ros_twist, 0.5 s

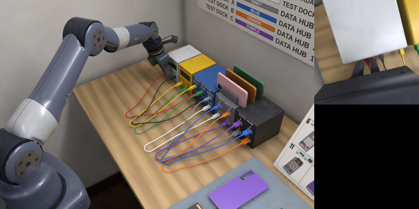R 755 107 38, 28 -9 -95, -33 -94 -1, 20. Camera -18 -600 771, 53 54 -66, 65 -75 -9

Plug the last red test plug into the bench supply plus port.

twist: {linear: {x: -0.062, y: -0.014, z: 0.150}, angular: {x: -0.01, y: -0.03, z: 0.00}}
gripper: {position: 0.035}
